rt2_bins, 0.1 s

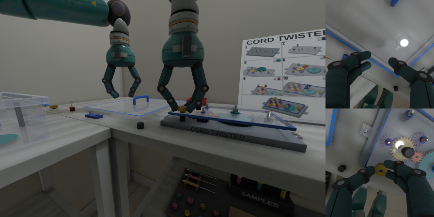R 430 132 53, 4 0 -100, 48 -87 2, 16, tips 0 -17 145, 12 15 146, -12 17 146. L 458 350 71, -1 0 -100, 56 -83 0, 33, tips 0 26 145, 12 -25 147, -12 -24 146. Base. Head 28 12. Camera 169 44 102, 86 46 -21, 47 -88 0

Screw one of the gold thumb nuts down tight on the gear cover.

0 128 128 128 128 128 123 253 128 128 128 128 128 128 128 128 128 128 128 128 128 128 128 188 128 128 128 128 128 128 128 128 128 128 128 128 128 128
